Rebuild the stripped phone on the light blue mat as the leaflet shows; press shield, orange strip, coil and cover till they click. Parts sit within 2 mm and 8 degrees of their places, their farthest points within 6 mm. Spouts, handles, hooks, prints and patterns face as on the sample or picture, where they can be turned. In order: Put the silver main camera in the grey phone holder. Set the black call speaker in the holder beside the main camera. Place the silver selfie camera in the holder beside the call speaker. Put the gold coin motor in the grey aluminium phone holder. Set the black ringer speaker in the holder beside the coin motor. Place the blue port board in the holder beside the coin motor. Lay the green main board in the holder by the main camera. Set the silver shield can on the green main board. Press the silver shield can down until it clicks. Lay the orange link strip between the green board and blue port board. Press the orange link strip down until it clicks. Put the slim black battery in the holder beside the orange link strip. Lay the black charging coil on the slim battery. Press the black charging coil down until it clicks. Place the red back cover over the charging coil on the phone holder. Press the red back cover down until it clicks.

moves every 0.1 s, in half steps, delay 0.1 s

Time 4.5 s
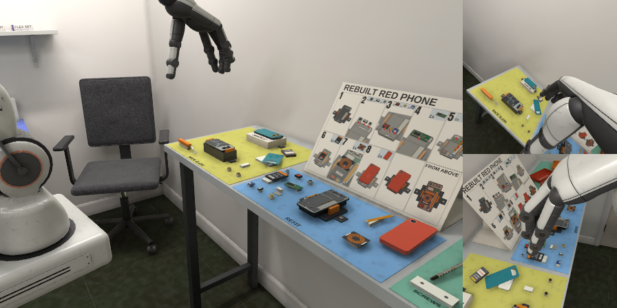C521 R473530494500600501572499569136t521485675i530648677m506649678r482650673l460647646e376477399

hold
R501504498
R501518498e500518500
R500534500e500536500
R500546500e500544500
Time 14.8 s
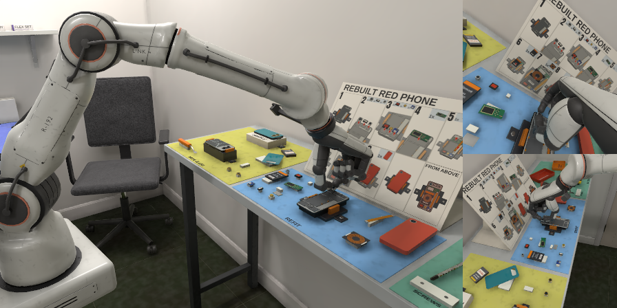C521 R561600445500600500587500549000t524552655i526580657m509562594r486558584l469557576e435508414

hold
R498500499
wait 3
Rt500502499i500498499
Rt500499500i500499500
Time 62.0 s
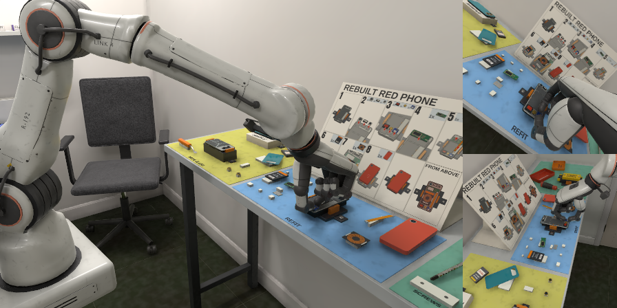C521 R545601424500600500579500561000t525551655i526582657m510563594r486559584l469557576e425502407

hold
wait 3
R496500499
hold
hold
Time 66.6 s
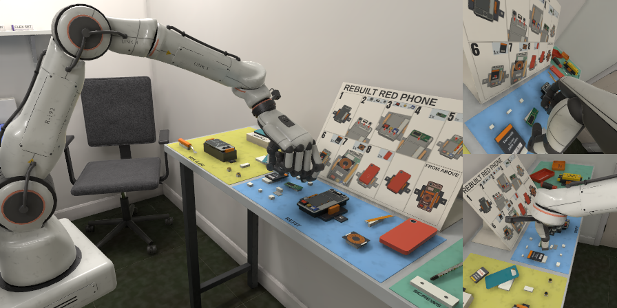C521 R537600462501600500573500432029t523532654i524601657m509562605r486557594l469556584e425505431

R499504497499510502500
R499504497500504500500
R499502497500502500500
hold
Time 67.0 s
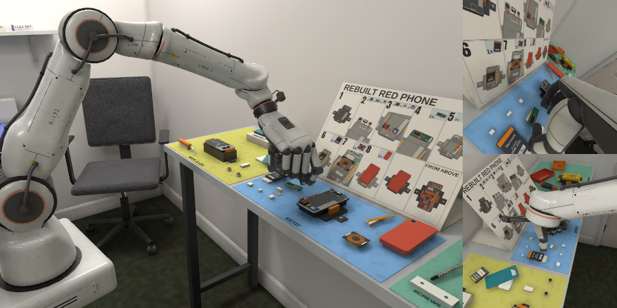C521 R537602462500600500570500428029t523532654i524601657m509562605r486557594l469556584e426506432

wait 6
R499498497
hold
hold
hold
R503506505
R506514508
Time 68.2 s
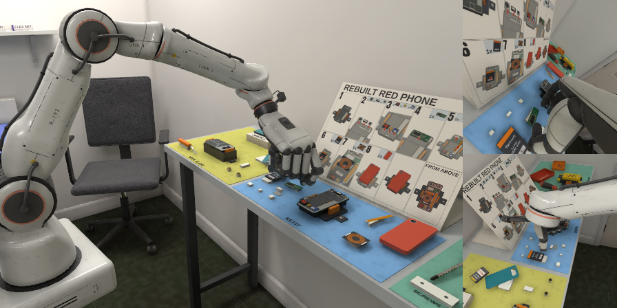C521 R538602462500600500570500428029t523532654i524601657m509562605r486557594l469556584e427507432

R506518508
R503514503
R500508500
R498504499
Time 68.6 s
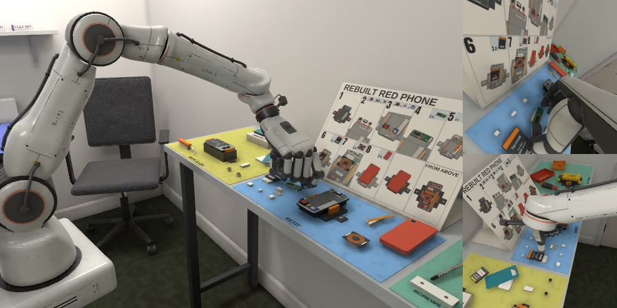C521 R539605463500600500570500428029t523532654i524601657m509562605r486557594l469556584e429508434

R498502499
hold
hold
Rt500505500i500497500
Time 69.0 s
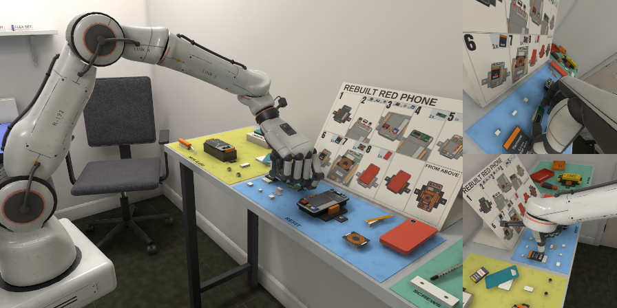C521 R539606463500600500570500428029t523532654i524601657m509562605r486557594l469556584e429508434

Rt501508500i500495500
Ri501495500
Rt500501500i500499499
Rt500502499i501496498m500500498r500500498l501500499
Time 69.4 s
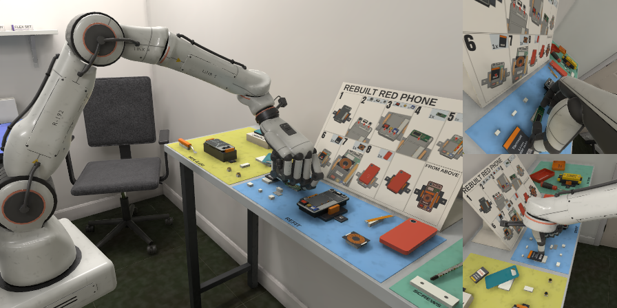C521 R539606463500600500570500428024t524536655i524600657m509562605r486557594l469556584e429508434

Rm500500495r500500496l501501496
Rt500503499r500500496
Rm500500495r500500496l501501496
Rm500500496r500500496l500501497
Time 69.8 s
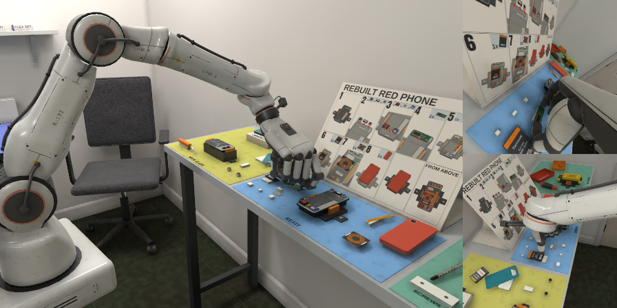C521 R539606463500600500570500428024t524535655i524599657m509562600r486557589l470557580e429508434

Rm500500496r500501496l500501497
Rm500501496r500501497l500500497
hold
R498492499r499502498
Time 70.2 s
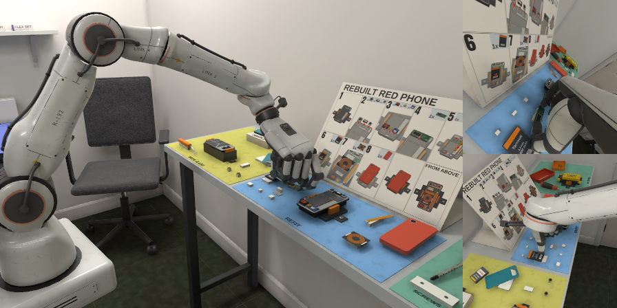C521 R539606463500600500570500428025t524535655i524599657m509563595r486558585l469557577e429508434

R498484499
R501468498500502500500
R508458490500506500500
R527460465500508500500
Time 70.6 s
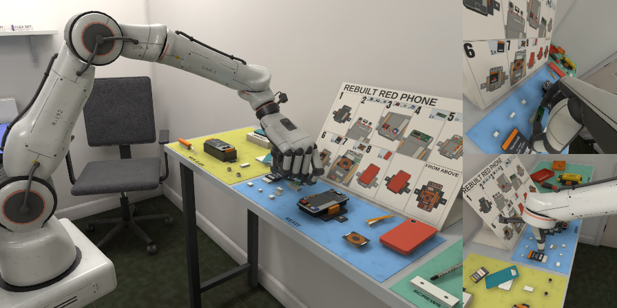C521 R539600462500600500568500427025t524535655i524599657m509563594r485559584l469557576e428507433

R547470440499510502500
R561484425499512502500
R561496424497512501500
R554502432498510499500
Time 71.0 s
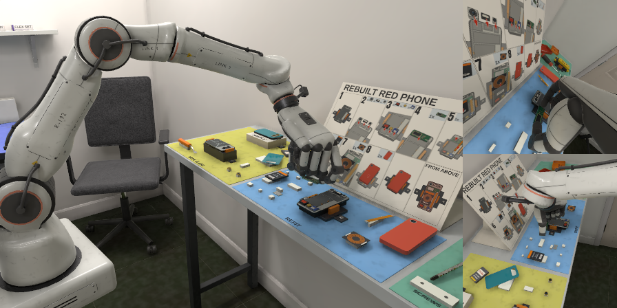C521 R551596448498600499562501421025t524535655i524599657m509563594r485559584l469557576e436511431

R544504445498510499500
R527508463498508499500
R513514481499506497500
R504512495499504497500
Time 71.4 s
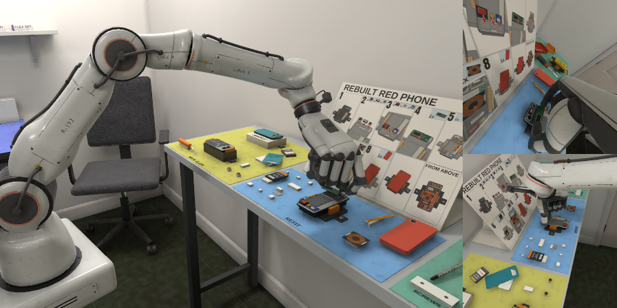C521 R558599439498600499557500418025t524535655i524599657m509563594r485559584l469557576e442515429

R500508500
hold
hold
hold
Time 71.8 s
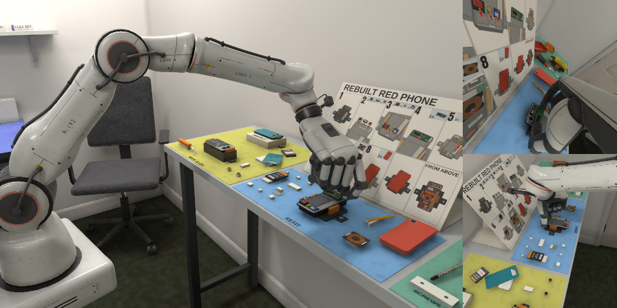C521 R559600439498600498556500417025t524535655i524599657m509563594r485559584l469557576e442516430

hold
hold
R496502501
R496506501
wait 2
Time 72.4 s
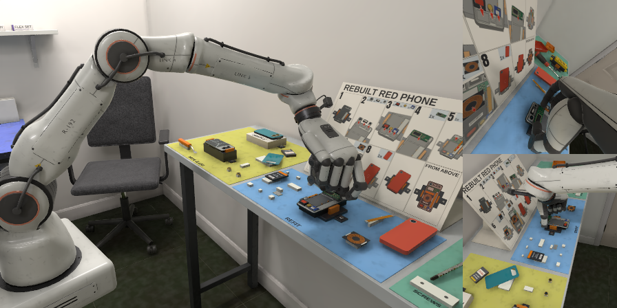C521 R558601439498600498556500417025t524535655i524599657m509563594r485559584l469557576e442516430

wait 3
Rt500502499i500498499
Rt500501500i500499500
Rt500499500i500501500
Rt500498500i500502500
Rt500497500i500503501
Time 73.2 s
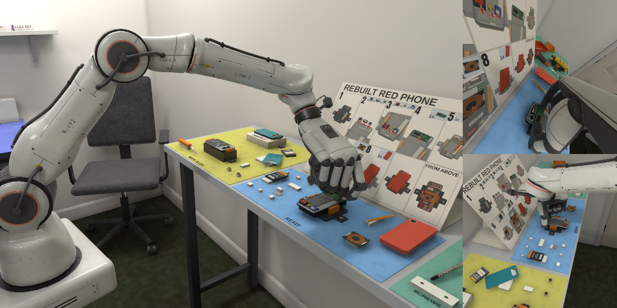C521 R558601439498600498556500417025t524535655i524599657m509563594r485559584l469557576e442516430

hold
Ri500501500m500499504r500500503l500499502
Ri500499499m500499507r500498506l500500504
Rm500500508r500498506l500500504
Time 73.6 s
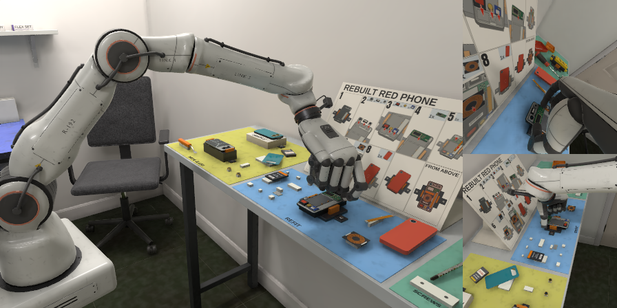C521 R558601439498600498556500417029t524532655i524602657m509562596r486559586l469557577e442516430

Rm500500506r500498505l500501504
Rm500500504r500500503l501500502
Rr500500503l501500502
Rm500500502l501499502
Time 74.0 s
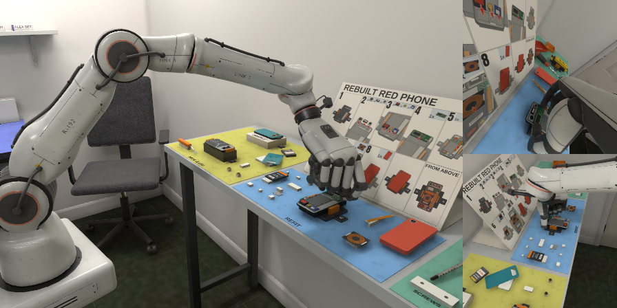C521 R558601439498600498556500417029t524532655i524601656m509562604r486557592l469557582e442516430

R498494499m500500501
R498488499r500500501
R489480503t500508500i500494500l501499501
R471476511i501489500
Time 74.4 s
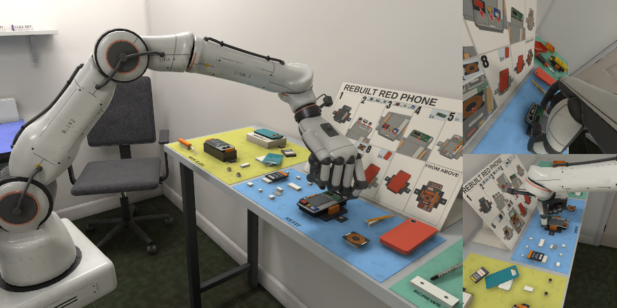C521 R558599440498600499556500417027t524533655i524600656m509562605r486557594l469556584e441515429

R446480524i501489500
R419488534499500497500t501503500i501495500
R402496541i500497500
R399498544
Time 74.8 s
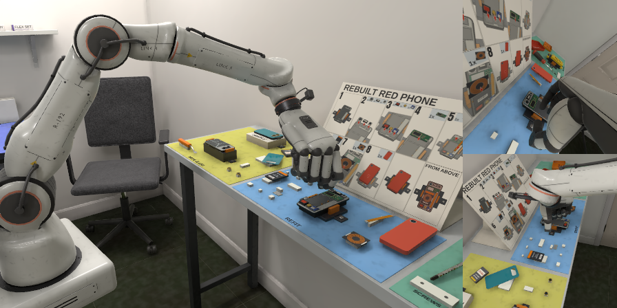C521 R539597448501600498556498417014t524540655i525590657m509562605r486557594l470555584e429507429

R406504540500500500500t500502500
R419514534500500500500t500501500
R444524523t500502499i501497499m500500499r500500499
R473528512499500502500i500499500m500500501r500500499
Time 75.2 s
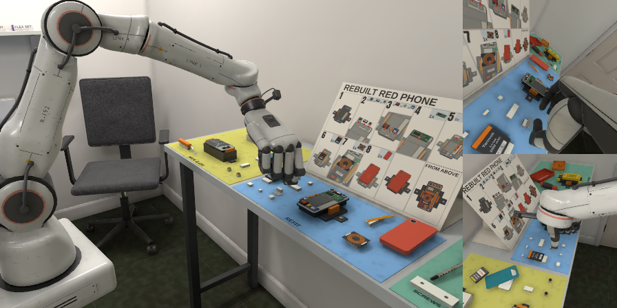C521 R525599454502600498556497418012t525542655i525589657m509562605r486557594l470555584e419502429

R493524502i500498499m500500501
R501514498t500502500i500501500m500500501r500500501
R499506497
R498502499
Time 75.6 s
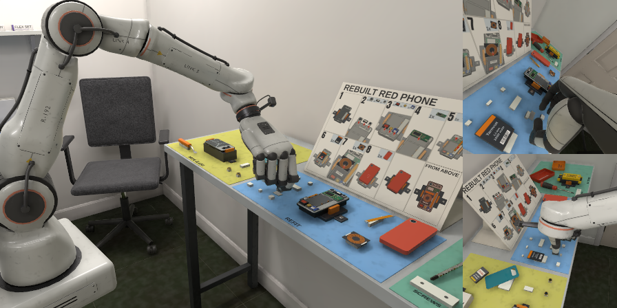C521 R525603455501600498557497418010t525544654i525589656m509561606r486557594l470555584e420503429

hold
hold
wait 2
R506508502
R511518506
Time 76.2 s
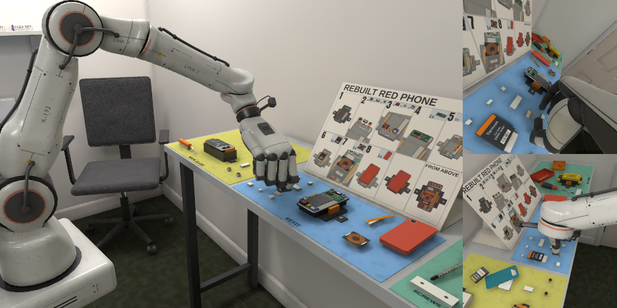C521 R525604455501600498557498418010t525544654i525589656m509562606r486557594l470555584e420503430

R509520503
R504514501
R500510500
R498506499r500500499
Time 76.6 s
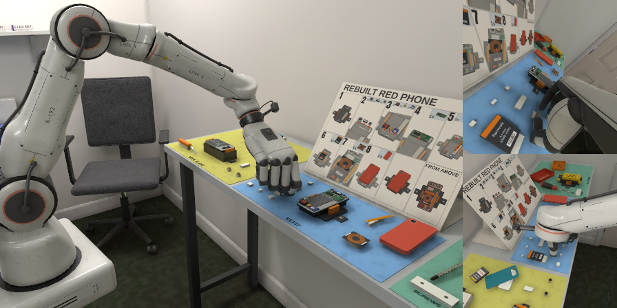C521 R527608456501600498557498418010t525544654i525589656m509562606r486557594l470555584e423504431

hold
hold
Rt500502500i500498500
Rt500504500i500495500
Rt500504500
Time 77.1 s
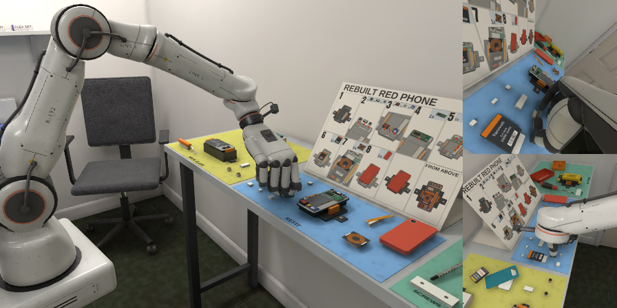C521 R527608456501600498557498418007t525546654i525587656m509562606r486557594l470555584e423504431

Rt499504500i500495500
Rt500500499i500499499
Rt500502498i500497498m500500496r500501497l500501497
Rm500499495r500500496l501500496
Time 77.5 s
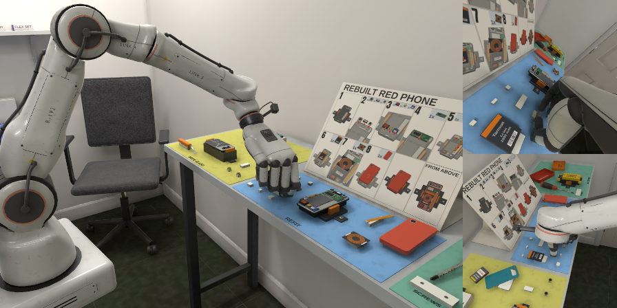C521 R527608456501600498557498418006t524546654i525586656m509562605r486557593l470556584e423504431

Rt501503499i501497499r500500496l501501496
Rm500500495r500500496l501501496
Rm500500496r500500496
Rt500503499i500497499m500500496r500501496l500501497
